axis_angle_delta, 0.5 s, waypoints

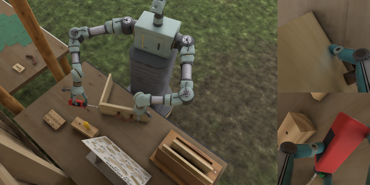R 611 -363 854, 57 11 -81, -80 -13 -58, 81, tips 0 -6 137, 60 44 147, -50 42 150. L 491 86 820, 2 0 -100, 98 21 2, 11, tips 0 18 145, 5 -11 140, -5 -10 140. Base. Camera 1054 302 2141, -48 -20 -86, -41 91 2

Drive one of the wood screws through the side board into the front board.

right position: -0.2 1.4 -0.1; rotation: 0.04 1.00 0.02 0.2; gripper: 6.6; thumb: 0.0 2.9 -3.0; index: -2.3 -2.7 0.4; middle: 2.4 -3.3 -0.1
left position: -0.1 0.1 -1.7; rotation: -0.09 0.99 0.14 1.1; gripper: 4.3; thumb: 0.0 -4.3 -3.5; index: -3.2 2.6 -4.1; middle: 3.3 2.6 -4.2
base: 0.0 0.0 0.0
